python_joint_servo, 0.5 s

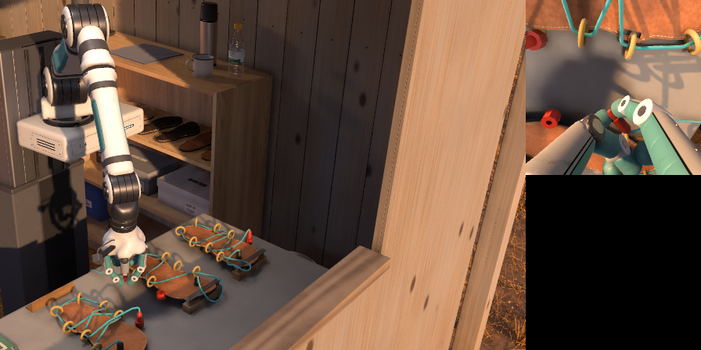R joints 31 44 99 1 40 -165, 522 -278 69, -3 3 -100, -68 73 4, 37, tips 0 26 106, 9 -2 147, 16 22 108, -16 22 108, -10 -2 148. Torso joints 766. Base. Camera 1419 -1240 975, -44 79 -43, 85 51 7
arm.servo_j([0.549, 0.768, 1.725, 0.019, 0.690, -2.879])
arm.gripper.move(0.037)
arm.move_thumb(0.000, 0.026, 0.106)
arm.move_index(0.009, -0.002, 0.147)
arm.move_middle(0.016, 0.022, 0.108)
arm.move_ring(-0.016, 0.022, 0.108)
arm.move_little(-0.010, -0.002, 0.148)
torso.move(0.766)
base.move(0.000, 0.000, 0.000)

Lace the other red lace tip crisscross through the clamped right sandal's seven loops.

arm.servo_j([0.485, 0.973, 1.314, 0.017, 0.897, -2.902])
arm.move_thumb(0.000, 0.025, 0.107)
arm.move_index(0.003, -0.001, 0.144)
arm.move_middle(0.016, 0.021, 0.108)
arm.move_ring(-0.016, 0.021, 0.108)
arm.move_little(-0.002, -0.001, 0.144)
